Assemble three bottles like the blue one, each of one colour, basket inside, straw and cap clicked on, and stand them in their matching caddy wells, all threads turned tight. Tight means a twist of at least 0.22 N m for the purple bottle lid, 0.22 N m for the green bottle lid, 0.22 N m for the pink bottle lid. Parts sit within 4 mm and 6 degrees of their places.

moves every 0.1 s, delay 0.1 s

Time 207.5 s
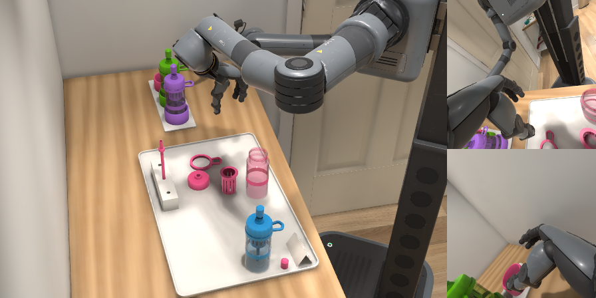C539 R471769697422526442440500580076t517501624i528593625m506593625r487540567e607748682 L503741588500600500432500426062t516493624i527414625m506414625r487460566e538670508

L530514451500503500500
L528513455499503500500
L522511465499503500500
L514508476
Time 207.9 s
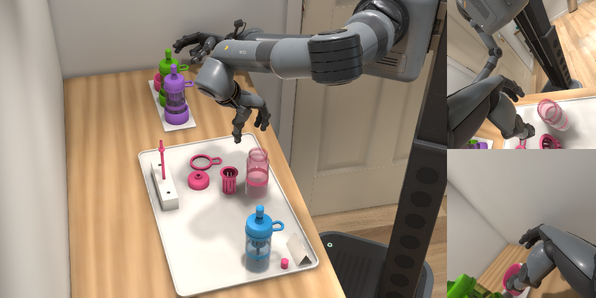C539 R471769697422525442440500580076t517501624i528593625m506593625r487540567e607748682 L517747567500600500429500430062t516493624i527414625m506414625r487460566e551652505

L507505487
hold
hold
hold
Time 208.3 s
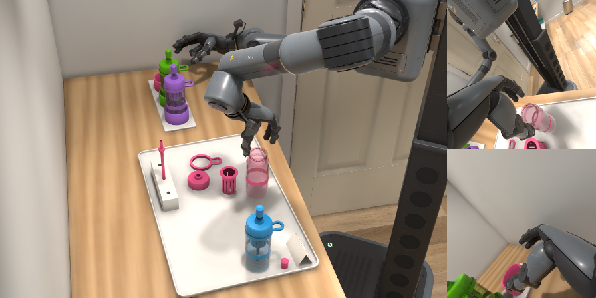C539 R471769697422526442440500580076t517501624i528593625m506593625r487540567e607748682 L520750561499600500428500431062t516493624i527414625m506414625r487460566e554647506

L501506501
L501512501
L501516500
R500500500 L500516500
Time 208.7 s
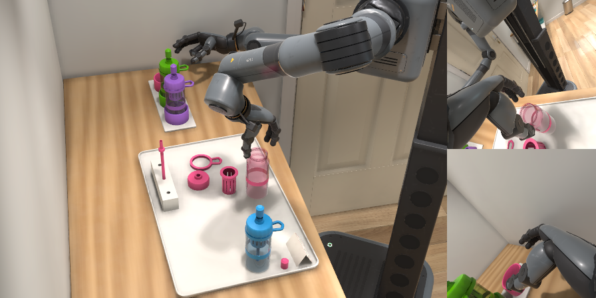C539 R471769697422525443440500580076t517501624i528593625m506593625r487540567e607748682 L521752561500600500428500431062t516493624i527414625m506414625r487460566e553649505

L500515500
L500513500
hold
L500502501
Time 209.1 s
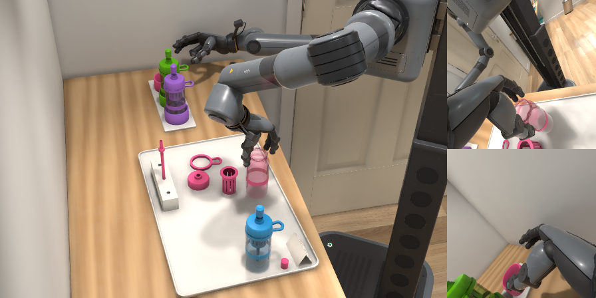C539 R471769697422526443440500580076t517501624i528593625m506593625r487540567e607748682 L521759561500600500428500431062t516493624i527414625m506414625r487460566e551654504

hold
Lt501495500i500505500m500505500
hold
Li500505500m500505500
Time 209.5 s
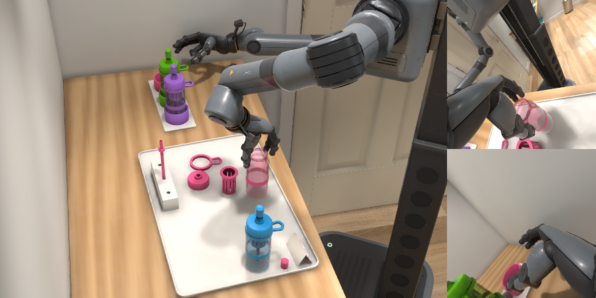C539 R471769697422526442440500580076t517501624i528593625m506593625r487540567e607748682 L521760561500600499428499431061t516492624i527415625m506415625r487460566e551655504

Lt500496500i500505500m500505500
Lt500496500i500505500m500505500
Li500505500m500505500
Lt500496500i500505500m500505500
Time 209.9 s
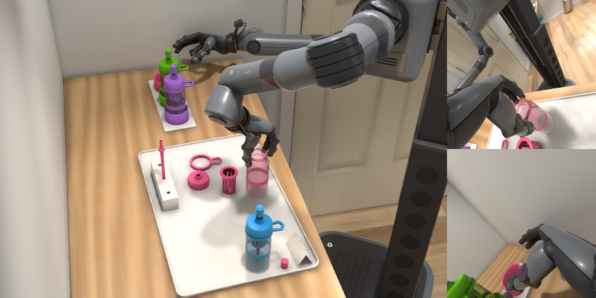C539 R471769697422526442440500580076t517501624i528593625m506593625r487540567e607748682 L521759561500600500428499431049t517487624i526422625m506422625r487460566e551655504

Lt500496500i500505500m500505500
Lt500501500i500505500m500501500
Lt500499500i500501500m500501500
Lt500493499i500502500m500503499r500500499
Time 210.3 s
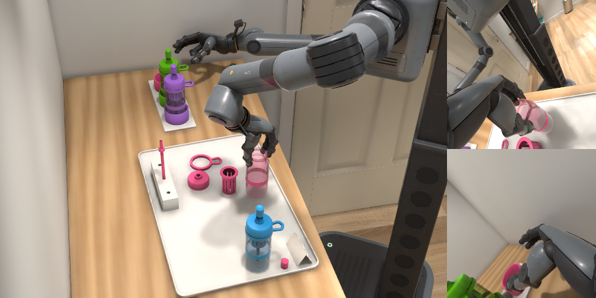C539 R471769697422526442440500580076t517501624i528593625m506593625r487540567e607748682 L521759561500600500428499431043t517486624i526427625m506425625r487460566e551654504

Lt501487498i500503499m500505498r500500497
Lt501485498i500505499m500507498
Li500506499r500500497
Li499507499m500509498r500500497
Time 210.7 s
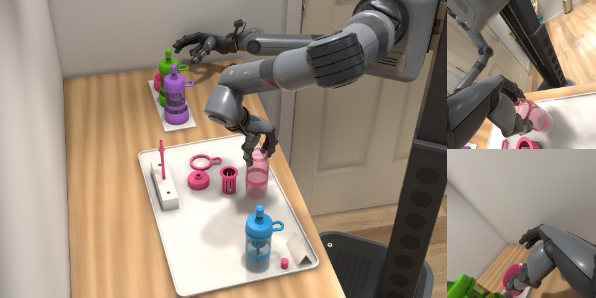C539 R471769697422526442440500580076t517501624i528593625m506593625r487540567e607748682 L520759561500600500428499431041t517483623i526426625m506425625r487460564e551655504

hold
Lr500500497
hold
Lt501486498r500500497
L500495500
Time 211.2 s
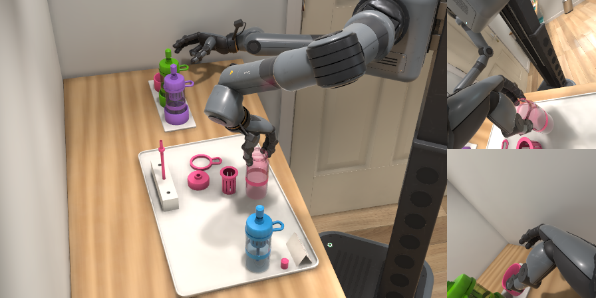C539 R471769697422526442440500580076t517501624i528593625m506593625r487540567e607748682 L521759561500600500428500431041t517484624i526427625m506425625r487460560e551655504

L500486500
L498474504500499500500r500499498
L495462511500496500500
L490456520500493500500
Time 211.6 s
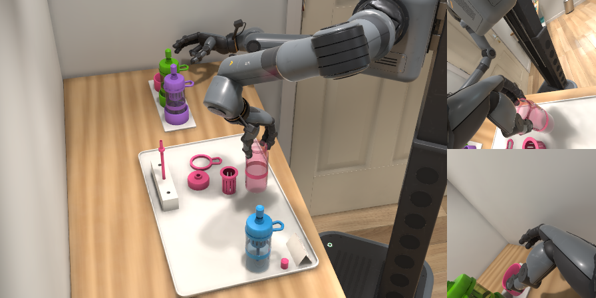C539 R471769697422526442440500580076t517501624i528593625m506593625r487540567e607748682 L520751562500600500429500430041t517483624i526427625m506425625r487459557e552650505

L485456528500490500500t501486498i499508499r500498499
L481458534500487500500
L478462538500485499500
L477465541501484499500
